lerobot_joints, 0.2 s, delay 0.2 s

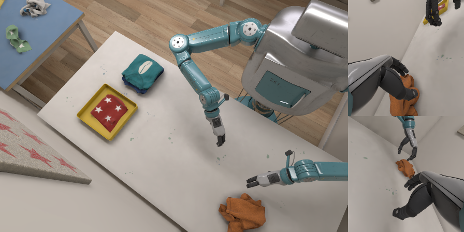R joints 69 59 -72 124 62 -52 18, 446 -146 148, 6 7 -100, 65 75 9, 70, tips 16 4 124, 21 89 126, 4 90 125. L joints 68 43 -69 106 54 -52 19, 539 106 141, 14 -8 -99, -72 68 -16, 55, tips 16 -13 124, 21 -82 125, 4 -83 125. Torso joints 309. Base. Camera 774 -122 1196, -27 -22 -94, -54 84 -5
{"right_j1.pos": 68.7, "right_j2.pos": 58.5, "right_j3.pos": -72.4, "right_j4.pos": 124.3, "right_j5.pos": 62.0, "right_j6.pos": -51.6, "right_j7.pos": 18.2, "right_grip.pos": 73, "right_thumb_x.pos": 15.5, "right_thumb_y.pos": 4.4, "right_thumb_z.pos": 123.9, "right_index_x.pos": 21.0, "right_index_y.pos": 89.2, "right_index_z.pos": 125.5, "right_middle_x.pos": 4.1, "right_middle_y.pos": 89.6, "right_middle_z.pos": 125.2, "left_j1.pos": 68.0, "left_j2.pos": 43.1, "left_j3.pos": -69.4, "left_j4.pos": 106.1, "left_j5.pos": 54.2, "left_j6.pos": -51.5, "left_j7.pos": 19.2, "left_grip.pos": 57, "left_thumb_x.pos": 15.5, "left_thumb_y.pos": -12.5, "left_thumb_z.pos": 124.3, "left_index_x.pos": 21.0, "left_index_y.pos": -81.7, "left_index_z.pos": 125.2, "left_middle_x.pos": 4.3, "left_middle_y.pos": -82.7, "left_middle_z.pos": 125.3, "t1.pos": 309.4, "forward.pos": 0.0, "left.pos": 0.0, "turn_left.pos": 0.0}

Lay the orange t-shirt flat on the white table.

{"right_j1.pos": 68.7, "right_j2.pos": 58.5, "right_j3.pos": -72.4, "right_j4.pos": 124.3, "right_j5.pos": 62.1, "right_j6.pos": -51.6, "right_j7.pos": 18.2, "right_grip.pos": 73, "right_thumb_x.pos": 15.5, "right_thumb_y.pos": 4.1, "right_thumb_z.pos": 123.9, "right_index_x.pos": 21.1, "right_index_y.pos": 89.7, "right_index_z.pos": 125.2, "right_middle_x.pos": 4.0, "right_middle_y.pos": 89.7, "right_middle_z.pos": 125.1, "left_j1.pos": 68.4, "left_j2.pos": 36.7, "left_j3.pos": -68.5, "left_j4.pos": 94.7, "left_j5.pos": 50.3, "left_j6.pos": -48.4, "left_j7.pos": 18.9, "left_grip.pos": 49, "left_thumb_x.pos": 15.3, "left_thumb_y.pos": -16.2, "left_thumb_z.pos": 124.4, "left_index_x.pos": 21.0, "left_index_y.pos": -77.3, "left_index_z.pos": 125.2, "left_middle_x.pos": 4.3, "left_middle_y.pos": -79.6, "left_middle_z.pos": 125.3, "t1.pos": 309.4, "forward.pos": 0.0, "left.pos": -0.1, "turn_left.pos": 0.0}
